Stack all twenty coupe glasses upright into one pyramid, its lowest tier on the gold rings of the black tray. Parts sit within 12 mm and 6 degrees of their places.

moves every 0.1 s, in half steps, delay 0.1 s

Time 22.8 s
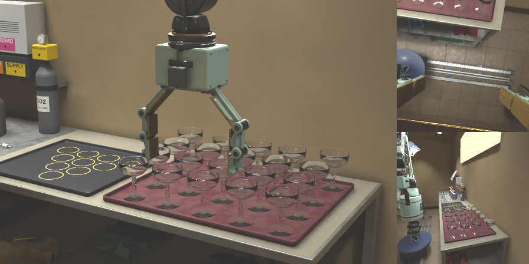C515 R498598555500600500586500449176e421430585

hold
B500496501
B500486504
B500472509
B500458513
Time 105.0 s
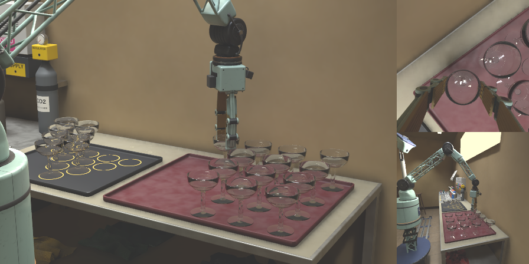C515 R525638739500600500526500404082e468466684

R493446504
R475440508
R451448516498502501500
R423460527
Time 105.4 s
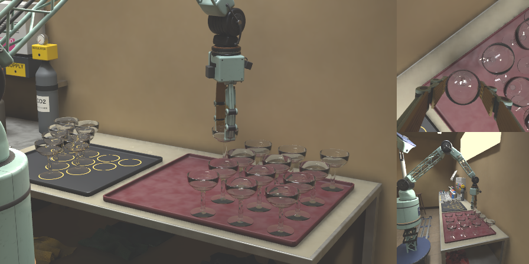C515 R523629740500600501526501403082e464460681

R400470533498504501500
R392480537
R391486536498504501500
R391492536500504503500
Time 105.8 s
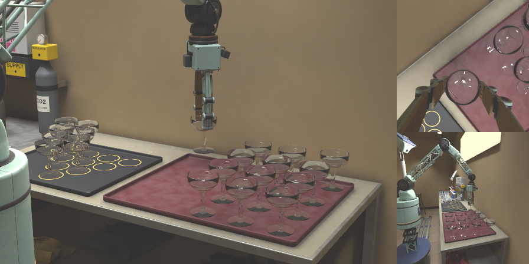C515 R504623746501600500524500403082e451452684

R391496536501504504500
R391496536501504504500
R389498537500504503500
R389502537500504503500
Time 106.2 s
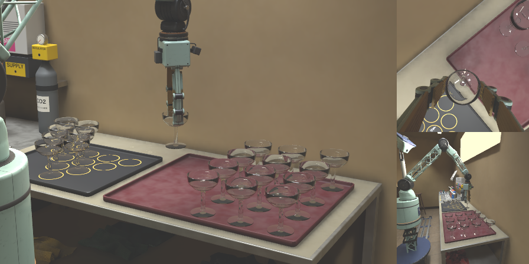C515 R482621753502600500521500402082e438447688

R389506537500504503500
R392506537501504504500
R391508536501504504500
R391512536501504504500
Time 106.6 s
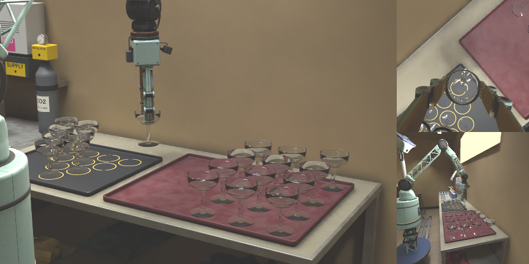C515 R459622760502600500518500402082e424446694

R392516537
R397522536500502503500
R408526531500502503500
R435528522
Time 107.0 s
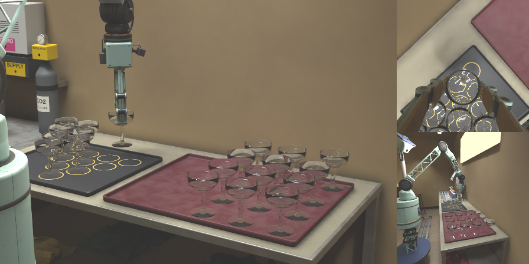C515 R437626767501600500516499401082e412447700

R462526511501502504500
R485514505
R498504501
hold
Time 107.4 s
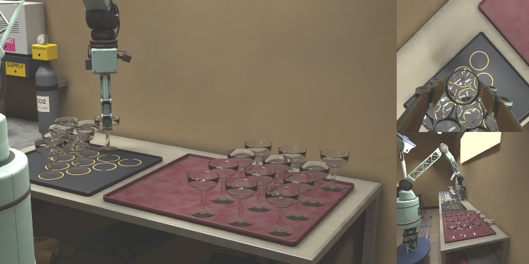C515 R427631771501600499514499401082e407450705

hold
hold
R499512498
R499528498
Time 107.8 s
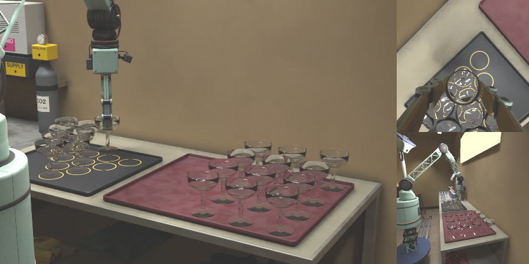C515 R427631770500600500514500401082e408450705

R499534498
R502528499
R500516500
R500512500502500499524
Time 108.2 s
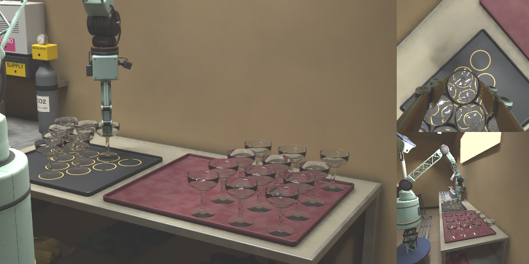C515 R427636770500600499514500401082e409453708

hold
hold
hold
hold
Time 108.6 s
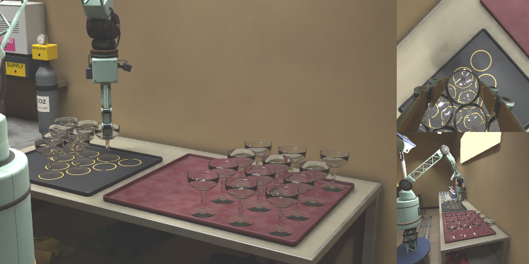C515 R427638770500600500514500401092e409454709

hold
hold
hold
R500476500
R504452499
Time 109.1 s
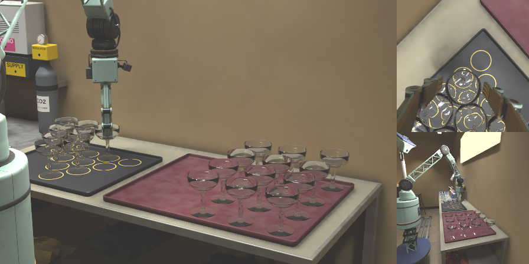C515 R427638770500600500514500401106e409454709

R519438489
R539448475
R564460458
R584468444
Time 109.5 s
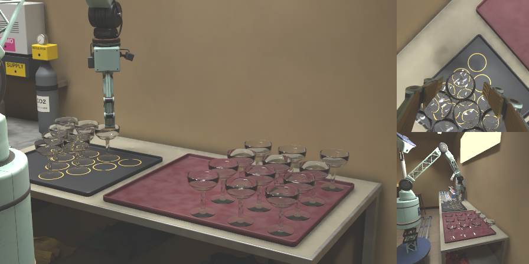C515 R431628768501600501514500401106e409447702

R594476438498500501500
R597482435
R598486437
R598490437
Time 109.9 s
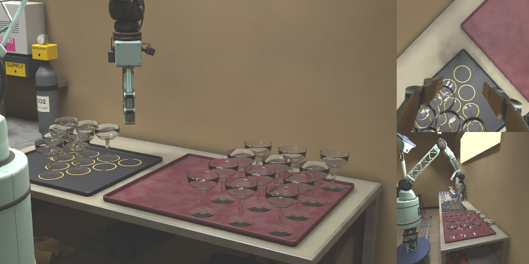C515 R449622756499600501514501401106e420442692

R597492435
R597494435
R598498437
R598500437
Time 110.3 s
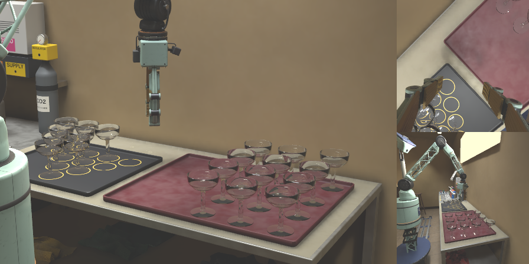C515 R469620743499600501514501401106e432441683

R598500437
R597500435
R597502435
R598504437
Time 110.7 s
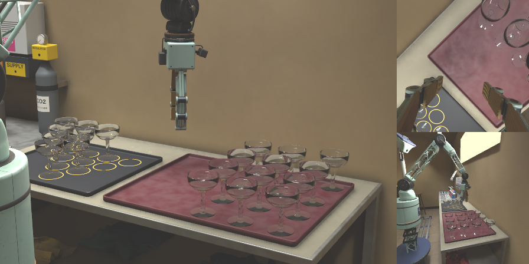C515 R490620730499600501514501401106e444441675

R598506437
R598508437
R598510437
R598512437
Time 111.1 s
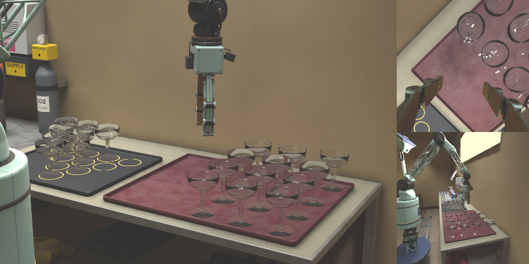C515 R510621717499600501514501401106e456444667

R595516439
R588520443
R569526457
R543526474
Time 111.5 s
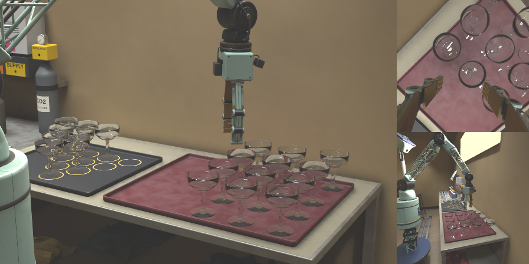C515 R530624704498600501514501401106e469449660

R519516489
R506508498
R500502500
hold
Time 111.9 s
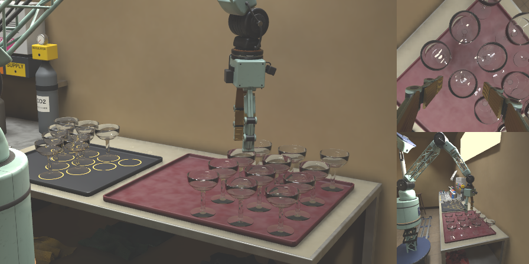C515 R536627701499600500514501401106e473452659

R500502500
R501514502
R501528502
R500542500
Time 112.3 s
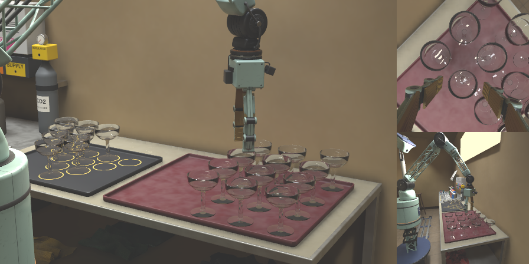C515 R536628701500600500514500401106e473452659

R500544500500500500483
R500536500
R500524500
R500510500
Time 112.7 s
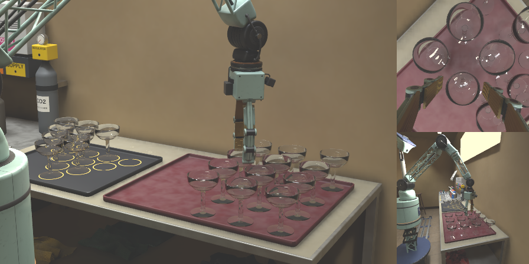C515 R536637701499600500514500401101e477457662

hold
hold
R499498498502500499486
R500500500
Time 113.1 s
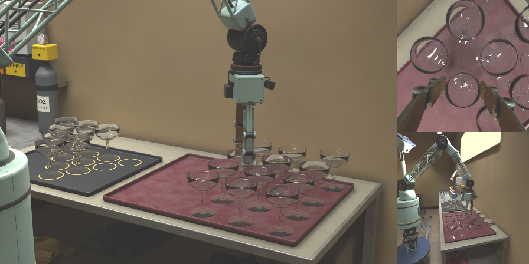C515 R536638701500600500514500401089e478458662

R500500500500500500500
hold
R500496500
R500476500
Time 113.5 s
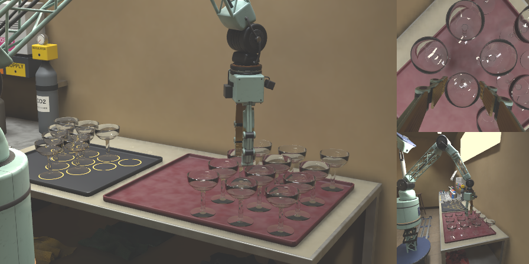C515 R536638701500600500514500401083e478458662

R497452503
R481440508500504500500
R459446517500506500500
R431458530498510501500
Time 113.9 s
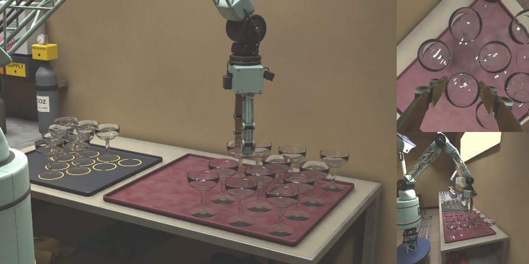C515 R534630701500600501513501401083e473453660

R408466540498514501500
R397478546498516501500
R393486547500518503500
R394490549501520504500
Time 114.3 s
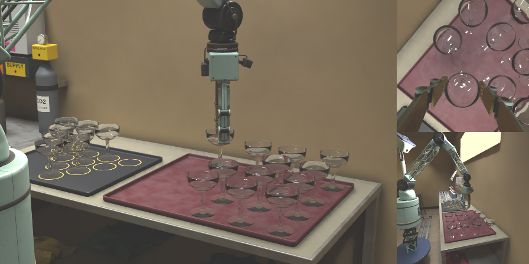C515 R517623709502600500504500400083e460445664

R393494547501520504500
R393494547501520504500
R393496547501522504500
R393500547501522504500
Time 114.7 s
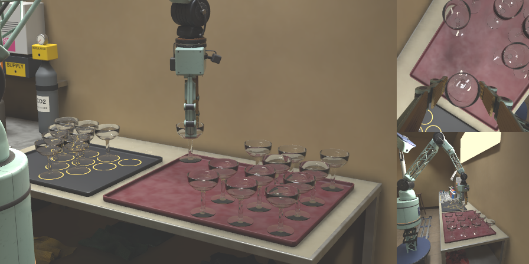C515 R495621718502600500490500401083e447440670

R393502547501522504500
R393504547500522503500
R393506547500522503500
R393508547501522504500
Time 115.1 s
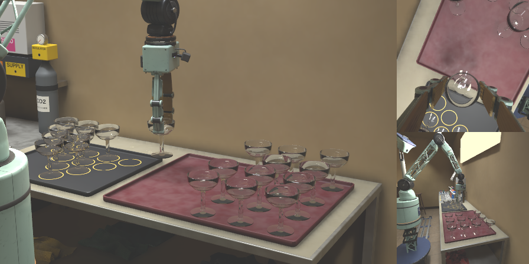C515 R473622728502600500474500404083e435437677

R393508547501520504500
R393512547501520504500
R394516549501518504500
R397520546503516503500
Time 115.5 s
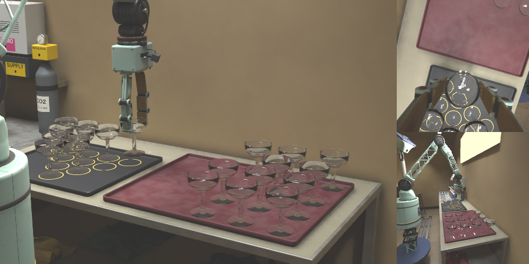C515 R451623737502600499459500409083e422437684

R405524542503514503500
R428526533503510503500
R456526522501506504500
R479518510
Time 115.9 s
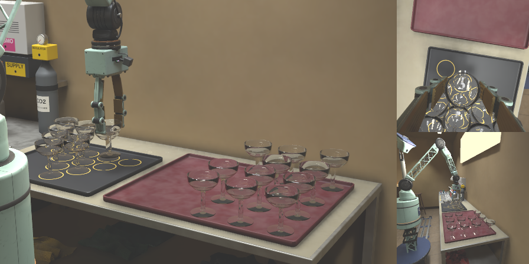C515 R432628745502600500450501413083e411440693

hold
hold
hold
hold
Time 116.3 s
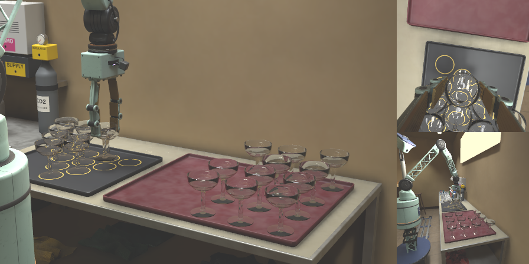C515 R429630747500600500449500414083e411441695

hold
R500514500
R500530500
R501536502
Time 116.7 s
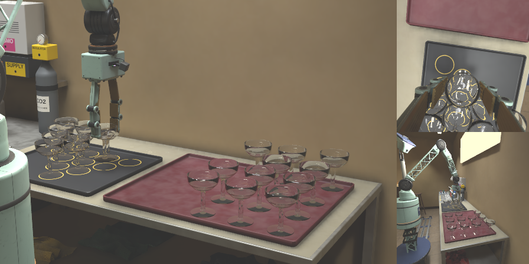C515 R429632746500600500449500414083e411442695

R500528500
R500518500
R500512500502500499510
R500504500500500500508
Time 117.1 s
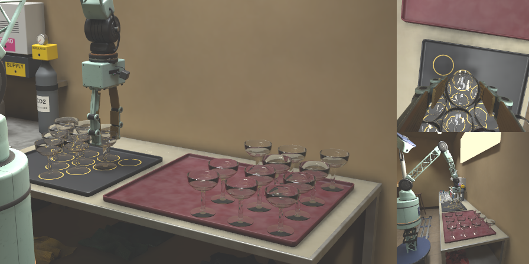C515 R429638747500600500449500414083e412446699

hold
R500502500
hold
hold
hold
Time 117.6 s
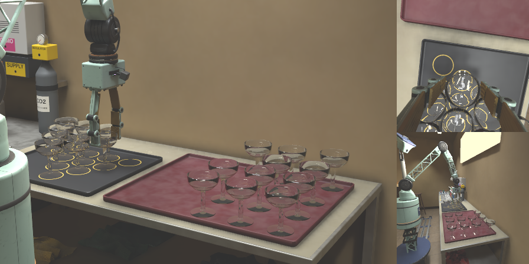C515 R429638747500600500449500414091e413447700

hold
R500476500
R502452499500500500515
R517440496
R539450493500498500500
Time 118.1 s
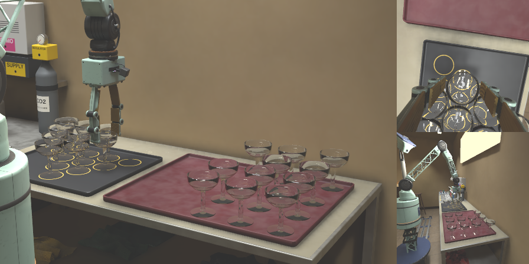C515 R429633747500600500449500414091e411443697

R569460488500494500500
R589466481500494500500
R604476480500492500500
R608482478498492501500
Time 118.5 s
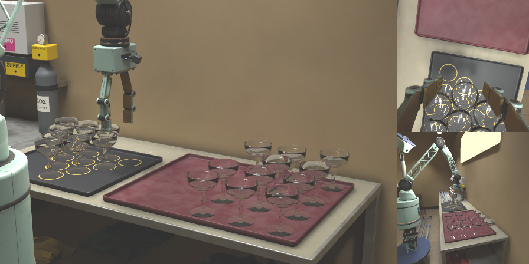C515 R442624744500600501452501412106e417438688

R609486480499490498500
R609490480497490497500
R610492477499490496500
R611494479500490497500
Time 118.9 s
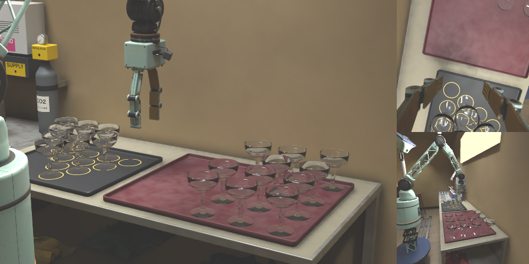C515 R464621740498600500458499409106e430439683

R610496477500490497500
R611498479499490496500
R609500480499490496500
R609502480499490496500
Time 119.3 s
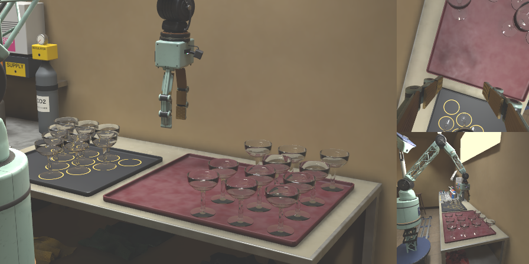C515 R487620736498600500465500406106e442443678

R608504478499490496500
R610504477500490497500
R611504479502490496500
R611508479500490494500
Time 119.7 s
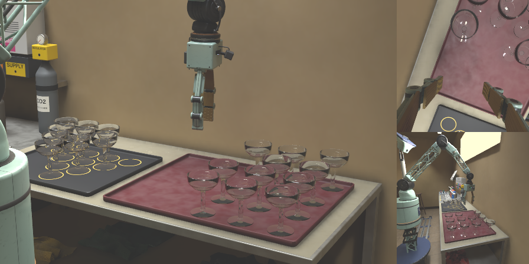C515 R509620732498600500472499404106e455448675

R609510480499490496500
R608514478499490496500
R606518480500492497500
R595522482502494496500
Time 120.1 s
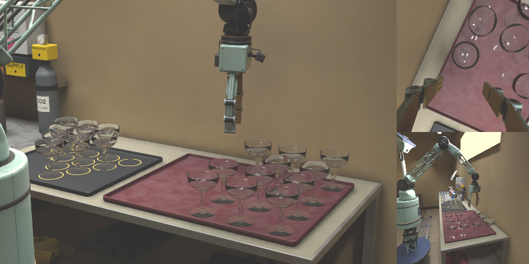C515 R532622728498600500480499402106e468456672

R573526487
R545526491500498494500
R519516497
R506508500
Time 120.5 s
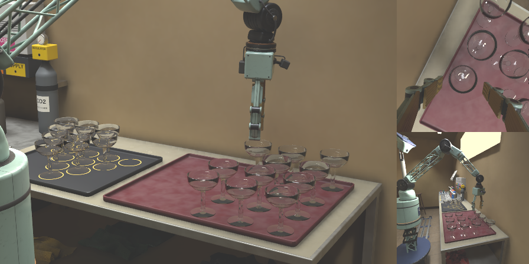C515 R548626724498600500483500402106e478464671

hold
hold
R500514500
R500528500
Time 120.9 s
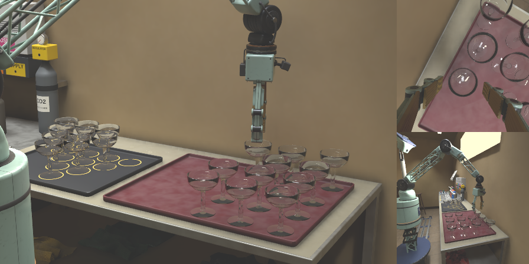C515 R548627725500600500483500401106e478465671

R501544502
R500544500500500500483
R500536500
R500524500
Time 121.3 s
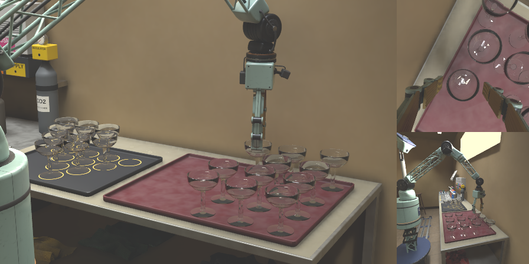C515 R549635725500600500483500401106e480469673

R500512500
hold
hold
R500500500500500500486
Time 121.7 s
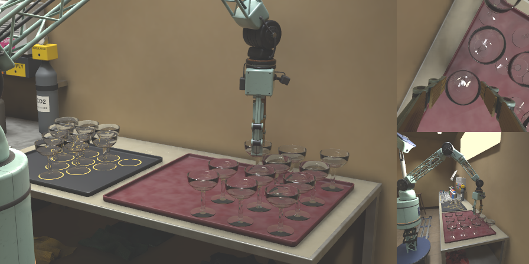C515 R549638725500600500483500401089e481471674

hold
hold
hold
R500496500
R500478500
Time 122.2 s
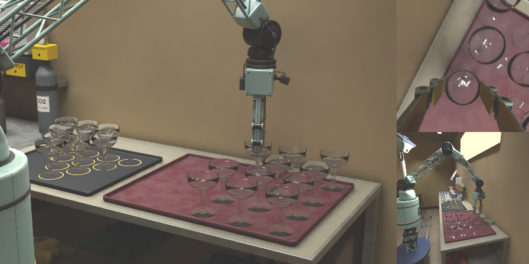C515 R549638725500600500483500401083e481471674

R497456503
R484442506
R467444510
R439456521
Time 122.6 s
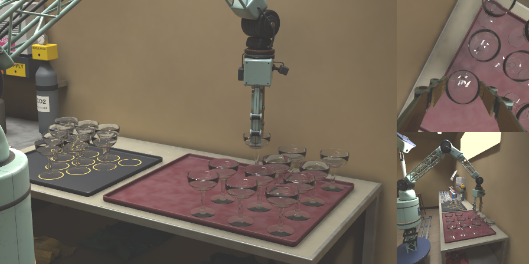C515 R547629725500600500483501402084e478466672

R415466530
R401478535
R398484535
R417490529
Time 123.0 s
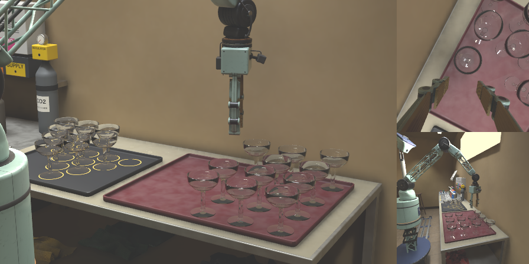C515 R529623731501600500483501401075e467456674

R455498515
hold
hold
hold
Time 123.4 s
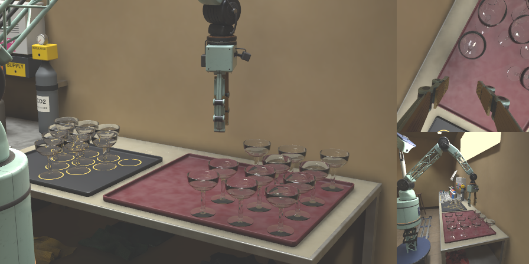C515 R521622734501600500483500401075e460453677

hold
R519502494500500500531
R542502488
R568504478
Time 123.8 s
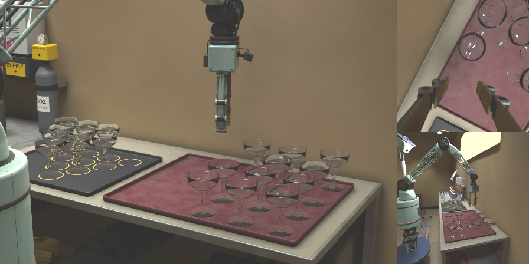C515 R523622733501600500483500401077e461454676

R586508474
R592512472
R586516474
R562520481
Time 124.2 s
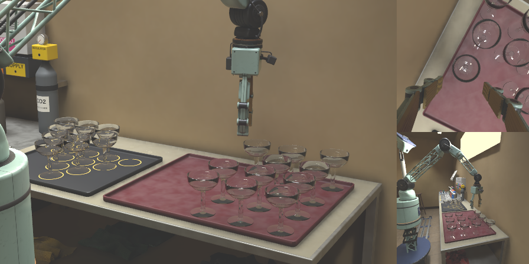C515 R540624728499600500483500401106e471460673

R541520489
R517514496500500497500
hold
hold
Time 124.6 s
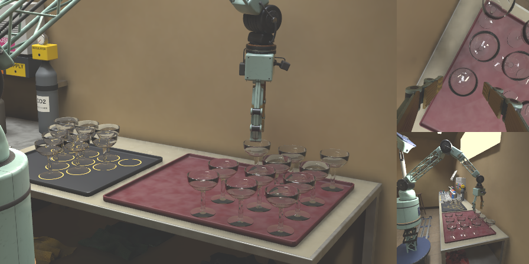C515 R548627726499600500483500401106e478465672

hold
R500516500
R500530500
R500544500
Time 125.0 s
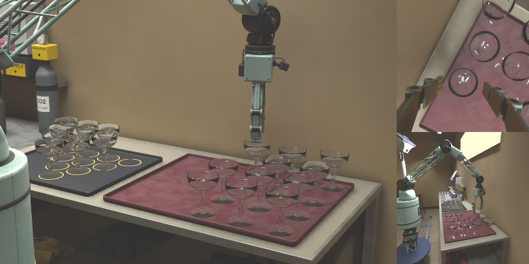C515 R548629726500600500483500401106e478465672

R499544498
R499536498
R500524500
R500510500
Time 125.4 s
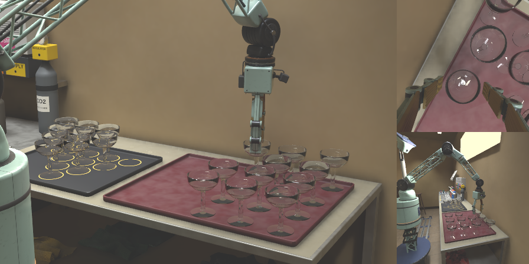C515 R548637726500600500483500401106e480470674

hold
hold
R500500500500500500469
hold
hold
